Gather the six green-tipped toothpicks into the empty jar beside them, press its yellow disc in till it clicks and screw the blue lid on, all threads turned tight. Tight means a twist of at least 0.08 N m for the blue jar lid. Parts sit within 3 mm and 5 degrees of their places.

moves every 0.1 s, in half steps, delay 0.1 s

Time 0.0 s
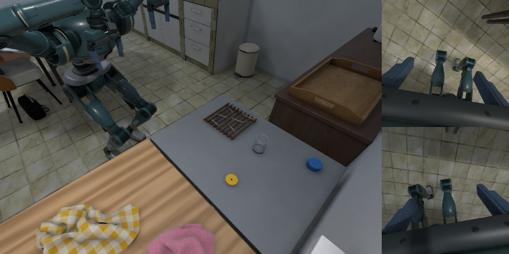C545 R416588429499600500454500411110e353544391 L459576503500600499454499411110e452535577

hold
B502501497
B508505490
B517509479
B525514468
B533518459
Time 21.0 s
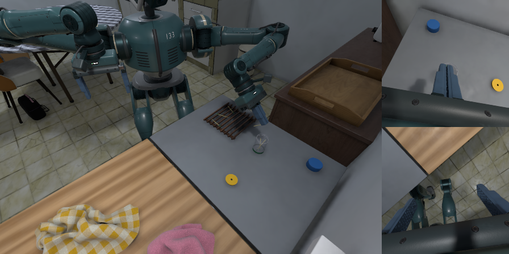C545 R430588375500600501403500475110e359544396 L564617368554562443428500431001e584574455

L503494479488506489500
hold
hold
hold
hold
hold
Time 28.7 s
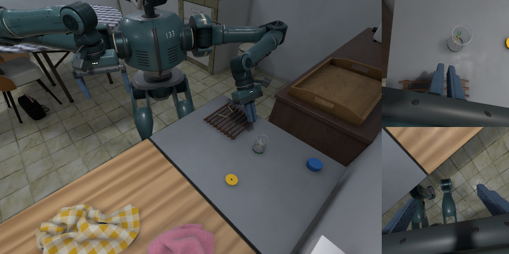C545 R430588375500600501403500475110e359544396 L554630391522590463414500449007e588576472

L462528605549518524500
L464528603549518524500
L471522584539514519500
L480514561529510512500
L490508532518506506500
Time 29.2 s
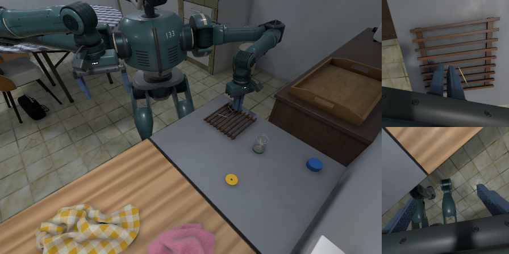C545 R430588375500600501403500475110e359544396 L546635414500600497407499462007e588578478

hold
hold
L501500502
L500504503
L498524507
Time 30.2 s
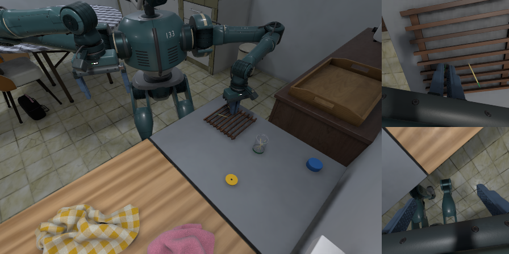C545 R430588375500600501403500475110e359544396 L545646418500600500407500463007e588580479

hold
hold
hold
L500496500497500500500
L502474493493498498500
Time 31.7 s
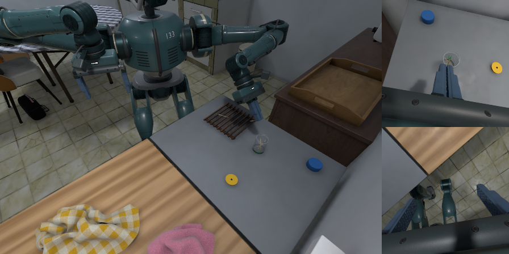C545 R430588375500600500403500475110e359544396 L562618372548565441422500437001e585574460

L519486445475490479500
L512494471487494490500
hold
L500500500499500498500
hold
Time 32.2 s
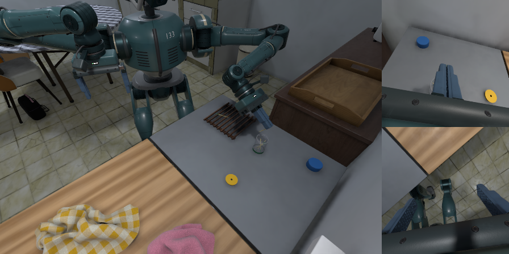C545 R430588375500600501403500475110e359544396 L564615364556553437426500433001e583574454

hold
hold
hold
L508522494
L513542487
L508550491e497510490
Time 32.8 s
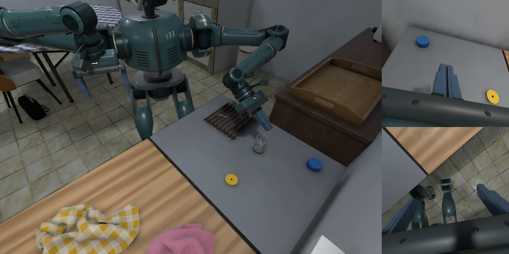C545 R430588375500600501403500475110e359544396 L566620363557553437425500433001e583576453

L500546497
L499526498
L500510500500500500510
L500502500500500500508
hold
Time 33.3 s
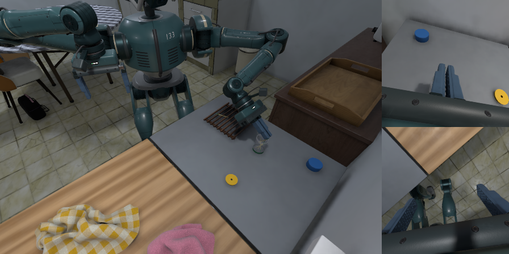C545 R430588375500600501403500475110e359544396 L566627362557553437425500433007e583578452

hold
L500496503501500502500
L496480511508496506500
L489468525516492516500
L473488552526486525500
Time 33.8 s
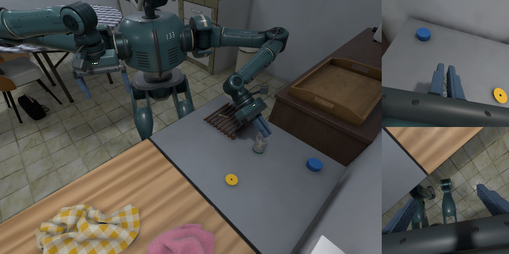C545 R430588375500600501403500475110e359544396 L565623365555560442427500431007e583575453

L458518577534482534500
L451532588536480537500
L448532593537480542500
L446532595534480544500
L446530595533478546500
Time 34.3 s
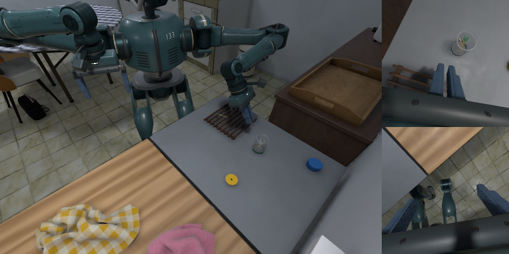C545 R430588375500600501403500475110e359544396 L551629388534590474441499419007e584575457

L445530593531478547500e508504535
L447526586529480544500
L456520568522484536500
L467514548515488527500
L482508525507494515500
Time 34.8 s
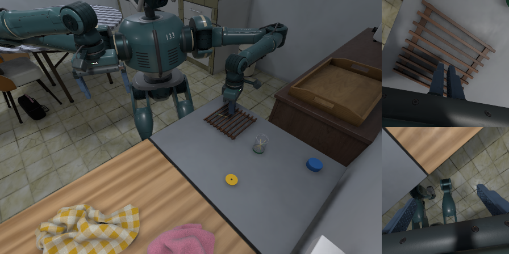C545 R430588375500600501403500475110e360545396 L539635408502600498455499411007e587577466

L495504509504498505500
hold
L502500499
L500504500
L496524501
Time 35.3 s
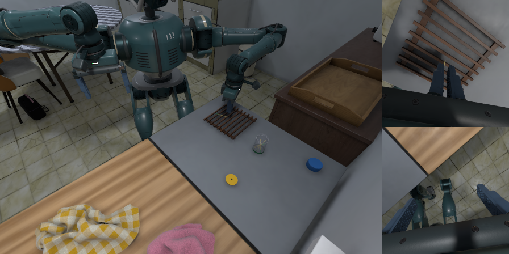C545 R430588375500600501403500475110e360545396 L538636410500600500456500410007e587578467

L493544504
L493548504
L494540502
L497522503
L498506501500500500493
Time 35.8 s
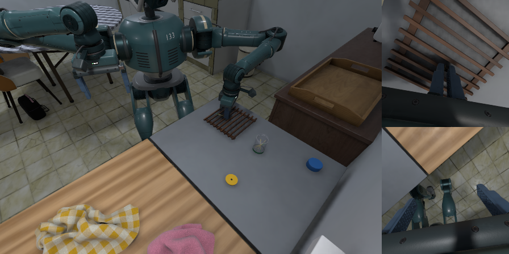C545 R430588375500600501403500475110e360545396 L536646410500600500456500410007e587581465

hold
hold
hold
L503496500
L506474495498504494500
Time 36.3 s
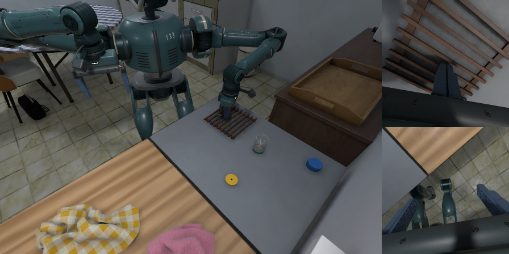C545 R430588375500600501403500475110e360545396 L537646410500600500456500410001e587581465

L513446484491506486500
L530432454483512470500
L548430426475518458500e488464461
L555434410471520453500
L558440407469520453500
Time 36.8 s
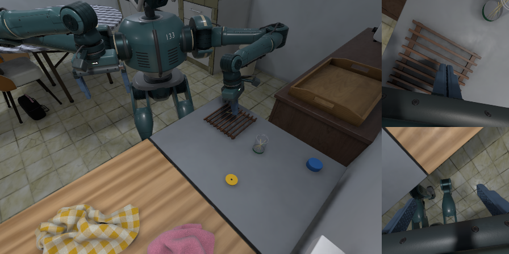C545 R430588375500600501403500475110e360545396 L546629396528594481444500417001e585574459

L557448406466522456500
L555456407464522457500
L552466407463520458500
L548474411462520461500e497502490
L539482428469518469500
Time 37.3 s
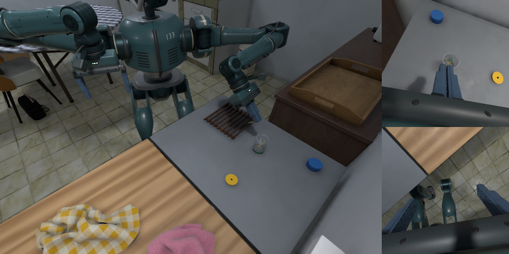C545 R430588375500600501403500475110e359545396 L561618371553566447429500429001e583573454

L527486448476512478500
L514494473487506487500
hold
hold
hold
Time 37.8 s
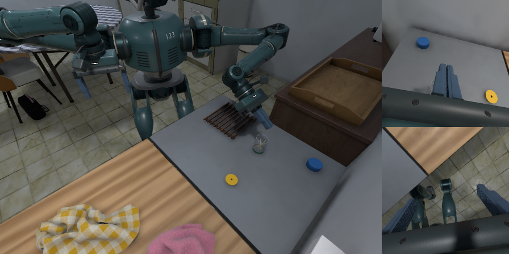C545 R430588375500600501403500475110e359544396 L564616364557553437426500433001e583573454

hold
hold
L505520493
L511542488
L508552491498502501500
L502546496
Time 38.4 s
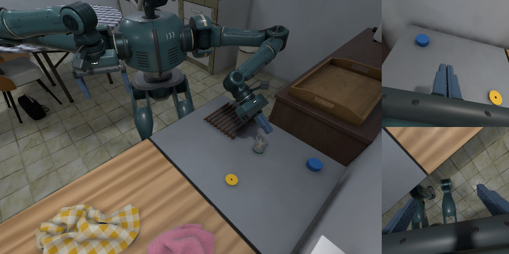C545 R430588375500600501403500475110e359544396 L566623362556553436425500434001e583576453

L500528500500500500500
L500510500500500500510
L500502500500500500508
hold
hold
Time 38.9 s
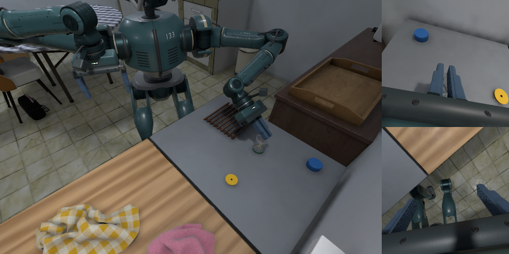C545 R430588375500600501403500475110e359544396 L566627362556553436425500434007e583578452

L500494500
L500470500
L501440502
L500410500
L500396500
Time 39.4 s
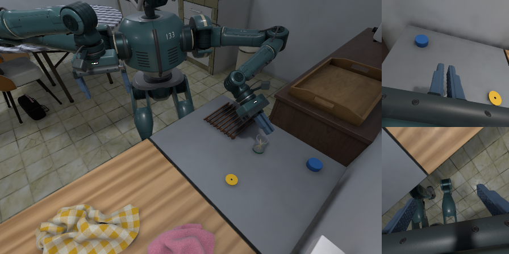C545 R430588375500600501403500475110e359544396 L566614362556553436425500434007e583574454

L500410500
L501434502e497470505
L500464500
hold
hold
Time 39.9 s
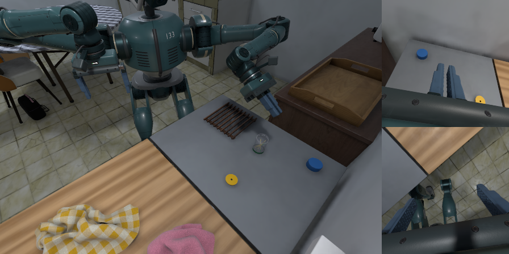C545 R430588375500600501403500475110e359544396 L566599362556553436425499434007e583568456

hold
B501500499
B509501490
B521503475
B530504465
B528504468
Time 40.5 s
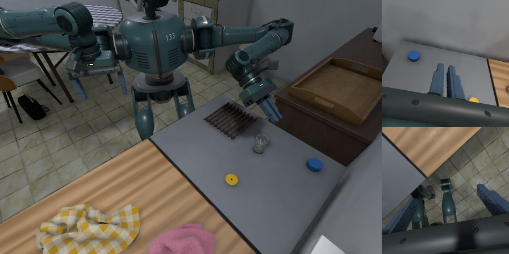C545 R427588369500600501402500481110e357544395 L561599348552553433421499439007e584568440

B515503483
hold
L501496504
hold
hold
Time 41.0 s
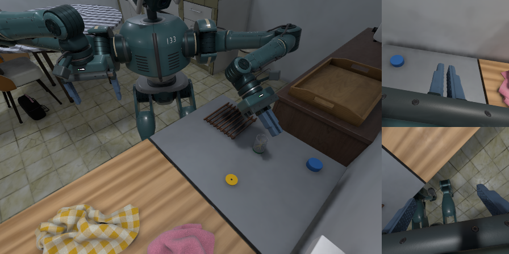C545 R425588367500600501401500484110e357544394 L559599342550553431419499441007e585568433

hold
L489516497510490507540
L477536492521478518540
L465552485530468527540
L456562485534462534540
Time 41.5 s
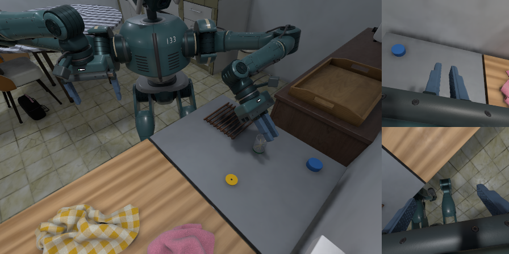C545 R425588367500600501401500484110e357544394 L555606340551568447429499430025e579567423

L449566486534458539533
L448566485531458542500
L442566482527458547500
L439566479523458548500
L442568479520458548500
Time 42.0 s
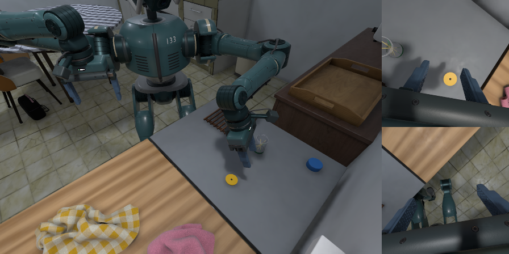C545 R425588367500600501401500484110e357544394 L539625335529595488463500407058e565573405

L446568480516460547500
L460564486509468540500
L479552493503478528500
L492530497500488514500
L499510499
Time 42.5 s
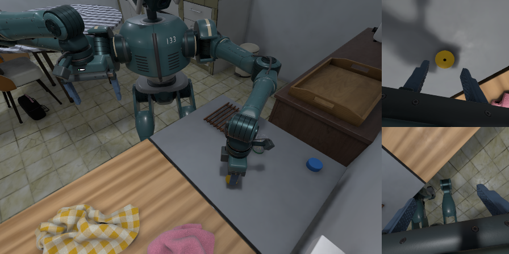C545 R425588367500600501401500484110e357544394 L530639332500600500489500401058e561583401

hold
hold
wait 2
L503520503
L507538504501500501496
L506542503
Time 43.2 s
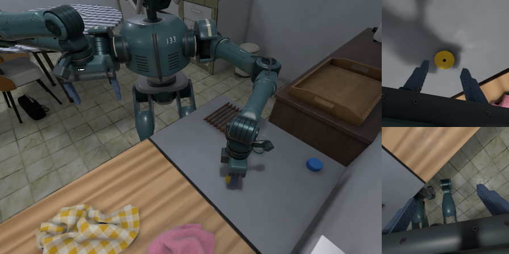C545 R425588367500600501401500484110e357544394 L531642333500600500488500401058e561585401

L503532500
L500520500
L500506500500500500481
hold
hold
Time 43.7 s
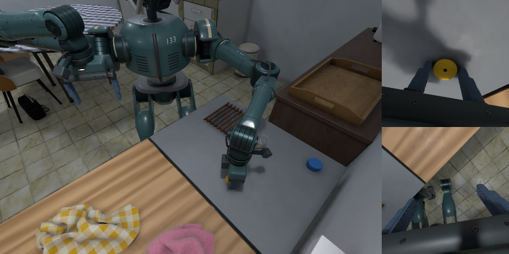C545 R425588367500600501401500484110e357544394 L531648333500600501488501401041e561587401

hold
R504502501503502500460 L500498500
R528510503510512501500 L500486500
R558520504518526501500 L501472501499496499500
R589530507530538501500 L506460506500492500500
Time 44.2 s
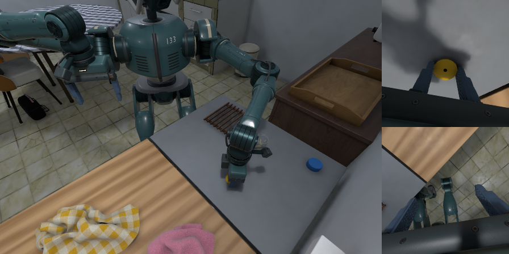C545 R429589367499600506400500490095e362543390 L531646333500600500489500401040e561586402

R609536509538546498500e590498449 L511452511500488500500
R622538511540550494500e590508451 L523452523500480500500
R626536509538554490500e580522456 L533456535500472500500
R627536508540552486500e571536460 L541466544500468500500
R627536505538552481500e559542466 L545472548501468501500
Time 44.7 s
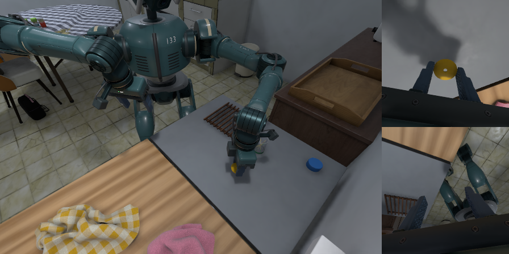C545 R460599369513592537406499535070e386547377 L537634339500600500507500400040e570581409

R629534504534552477500 L547476549501466501500
R630534502531552474500 L547476549500464500500
R630532499530550473500 L546476551501466499500
R627532497525550472500e540552480 L546476551500466500500
R629530495522550469500e538550484 L547476549500466500500
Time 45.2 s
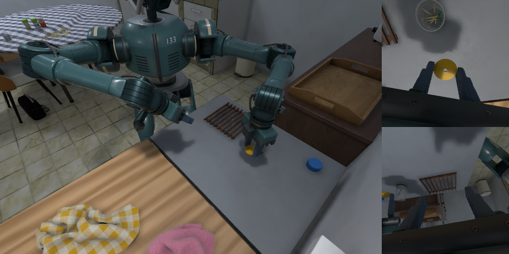C545 R496609370552571547433499574070e399561370 L550627352500600500539500408040e581579423

R627530494520548466500e538558487 L547476549501466501500
R630530491518550465500e544566490 L547476549501466501500
R624530488514550463500e548570494 L545478548501468499500
R617536490510548462500 L540486542501468499500
R606544487507546465500 L531500534500468500500
